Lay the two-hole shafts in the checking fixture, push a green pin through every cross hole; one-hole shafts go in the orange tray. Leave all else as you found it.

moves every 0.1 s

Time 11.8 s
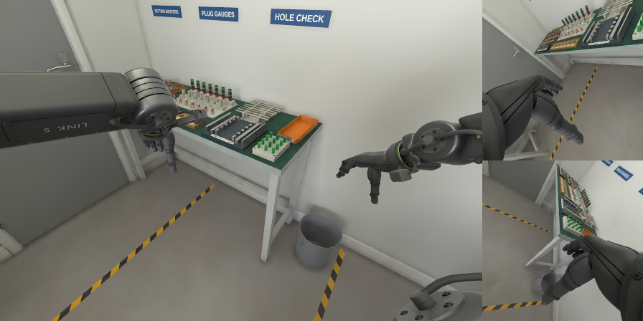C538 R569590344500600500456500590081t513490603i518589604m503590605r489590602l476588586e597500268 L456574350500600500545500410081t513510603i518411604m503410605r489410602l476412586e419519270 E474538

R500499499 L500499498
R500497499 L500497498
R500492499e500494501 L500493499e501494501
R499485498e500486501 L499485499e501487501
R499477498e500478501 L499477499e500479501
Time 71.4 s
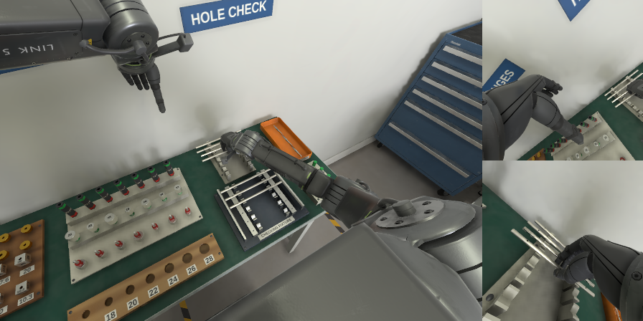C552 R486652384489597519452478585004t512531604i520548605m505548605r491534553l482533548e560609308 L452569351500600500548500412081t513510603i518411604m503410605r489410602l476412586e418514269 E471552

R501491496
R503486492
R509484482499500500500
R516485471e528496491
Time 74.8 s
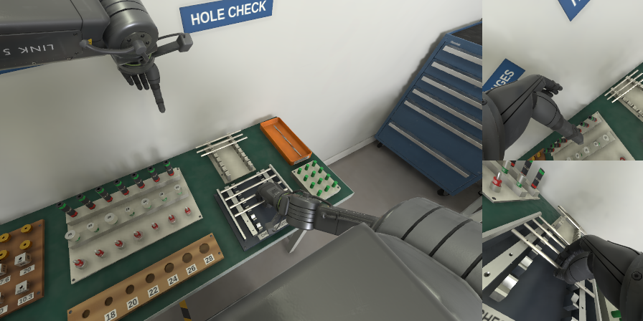C552 R516654331491598517451480585004t513530604i520548605m505547606r491535552l482533547e600600275 L452569352500600500548500412081t513510603i518411604m503410605r489410602l476412586e418514270 E471552

Rt500499500i500501500m500501500
Rt500498500i500502500m500502500
R500500498t500497500i500503500m500503500
Rt500497500i500503500m500503500
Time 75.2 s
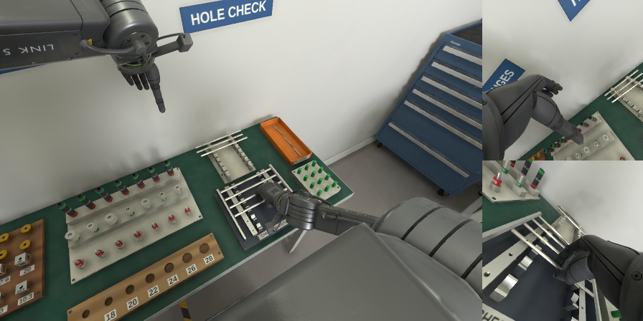C552 R516654331491598517451480585008t513529605i521549605m506549606r491535552l482533547e600600275 L452569352500600500548500412081t513510603i518411604m503410605r489410602l476412586e418514270 E471552

Rt500498500m500503500r500500501l500500501
Rr500500502
R499499499r500499502
Ri499501500r500500502l501500501
Rl501500501
R500498499r500500501l501500501
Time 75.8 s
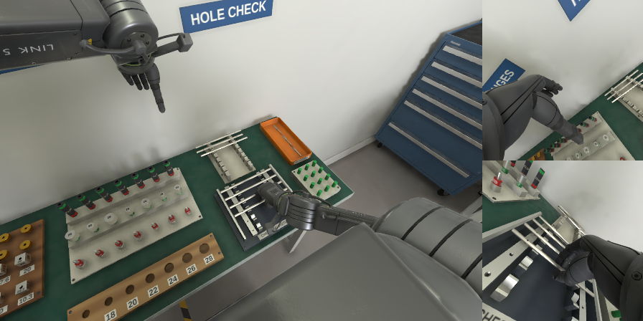C552 R516654331491598517451480585013t513527605i520552605m506552606r491534555l482533549e600600275 L452569352500600500548500412081t513510603i518411604m503410605r489410602l476412586e418514270 E471552

R500494499l500500501
R499487499
R496482506
R489479517
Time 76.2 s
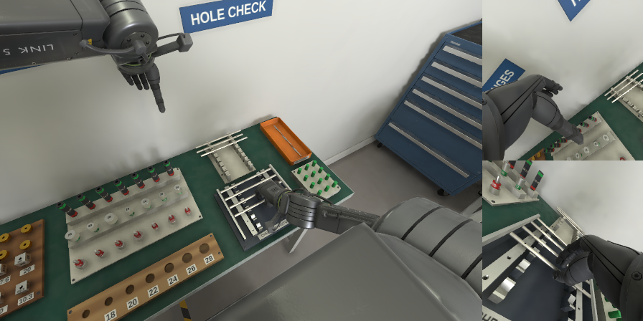C552 R516651332491598517451480585013t513527605i520552605m506552606r491534555l482533550e601599277 L452569352500600500548500412081t513510603i518411604m503410605r489410602l476412586e418514270 E471552

R481481533501500500500
R473486547
R467491557501500501500e464517541
R464494562
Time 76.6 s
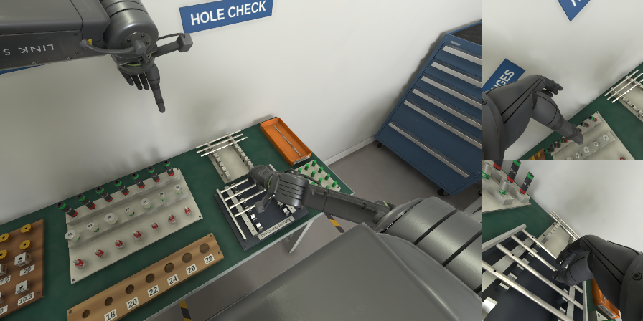C552 R509646345491598518451480585013t513527605i520552605m506552606r491534555l482533550e594603286 L452569352500600500548500412081t513510603i518411604m503410605r489410602l476412586e418514270 E471552

R463495564501500502500
R463496565
R463496565
R463497564502500501500
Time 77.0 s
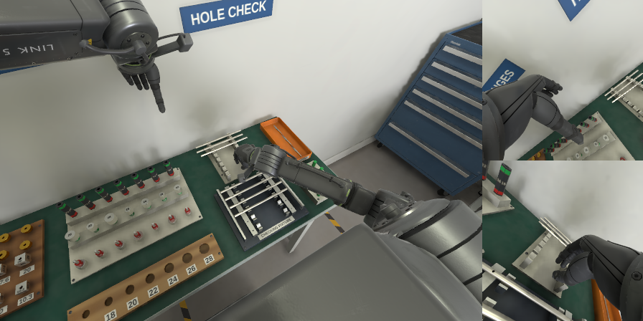C552 R497646365490598518451479585013t513527605i520552605m506552606r491534555l482533550e579607299 L452569351500600500548500412081t513510603i518411604m503410605r489410602l476412586e418514270 E471552

R465498560
R468500554
R474502542501500501500
R482503530
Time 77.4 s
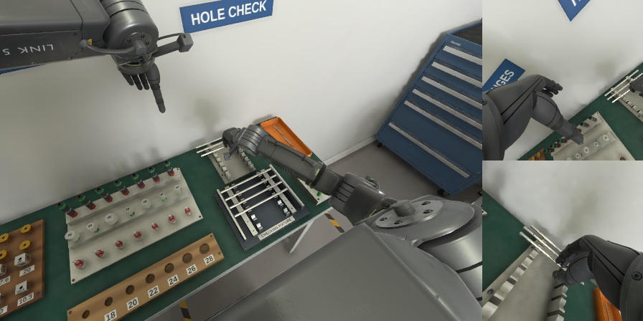C552 R487646384489598519452478585013t513527605i520552605m506552606r491534555l482533550e563607309 L452569351500600500548500412081t513510603i518411604m503410605r489410602l476412586e418514269 E471552

R489503517
hold
hold
R499499500
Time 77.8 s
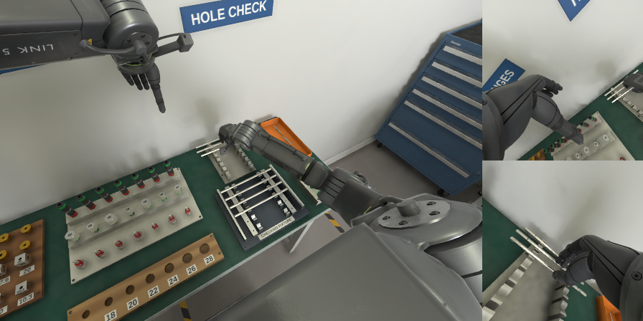C552 R484647388489597519452478585013t513527605i520552605m506552606r491534555l482533550e559606311 L452569351500600500548500412081t513510603i518411604m503410605r489410602l476412586e418514269 E471552

hold
hold
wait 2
R500501499
R500504499
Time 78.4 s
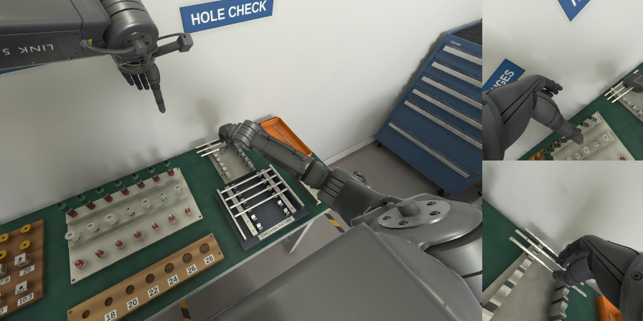C552 R484647388488597519452477585013t513527605i520552605m506552606r491534555l482533550e558606311 L452569351500600500548500412081t513510603i518411604m503410605r489410602l476412586e418514269 E471552

R499508500
R499510501
R498511501
R498510501
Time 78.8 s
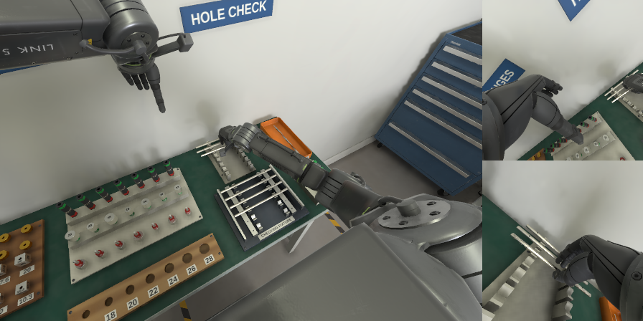C552 R484650389488597519452478585013t513527605i520552605m506552606r491534555l482533550e557607311 L452569351500600500548500412081t513510603i518411604m503410605r489410602l476412586e418514269 E471552

R499508501
R499505500
hold
hold
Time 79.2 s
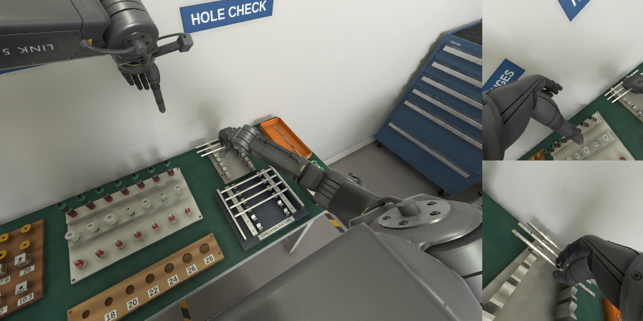C552 R484652390488597519452477585013t513527605i520552605m506552606r491534555l482533550e556607311 L452569351500600500548500412081t513510603i518411604m503410605r489410602l476412586e418514269 E471552

hold
Rt500503500i500497500m500496500
Rt500505500i500495500m500494500
Rt500505500i500494500m500494500
Rt500505500i500494500m500494500
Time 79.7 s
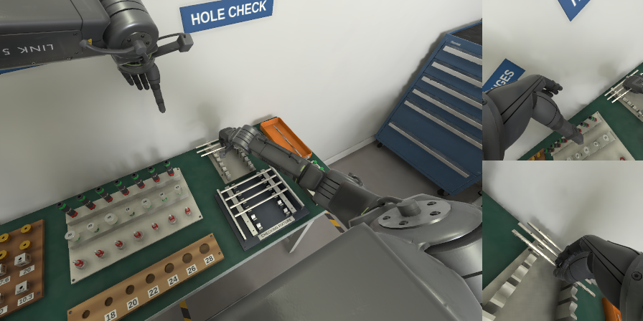C552 R484652390488597519452477585005t513531605i520548606m506548606r491534555l482533550e556607311 L452569351500600500548500412081t513510603i518411604m503410605r489410602l476412586e418514269 E471552

Rt500505500i500496500m500499499
Rt500504499i500498499m499497498
Rr500500498l501500499
Rt500503498l501500498
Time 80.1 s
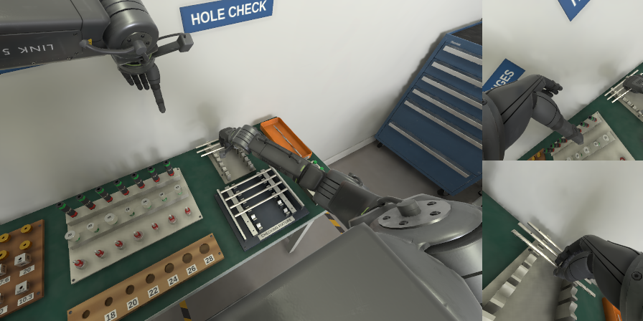C552 R484652390488597519452478585004t513531605i520548606m505547606r491534554l482533549e556607311 L452569351500600500548500412081t513510603i518411604m503410605r489410602l476412586e418514269 E471552

Rr500500498
hold
hold
R500498499
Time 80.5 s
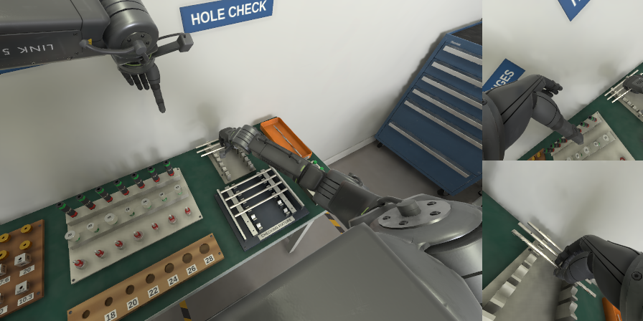C552 R484652390488597519452478585004t513531604i520547606m505547606r492534553l482533548e556607311 L452569351500600500548500412081t513510603i518411604m503410605r489410602l476412586e418514269 E471552

R500495499
R502490498499500499500
R505483498498501499500
R512479499496503498500
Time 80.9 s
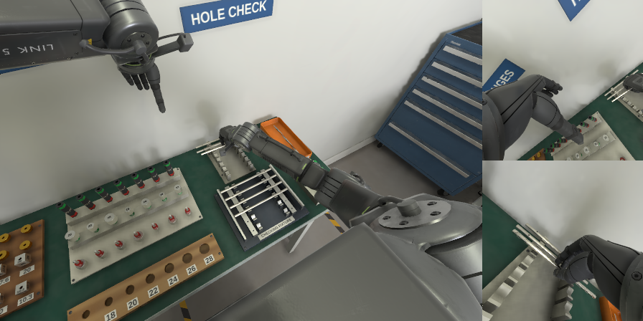C552 R485649389489598518452479585004t513531604i520547606m505547606r492534553l482533548e557607311 L452569351500600500548500412081t513510603i518411604m503410605r489410602l476412586e418514269 E471552

R519478500495506497500e511489508
R525482503495512498500
R528487504496517499500
R530492506498522500500
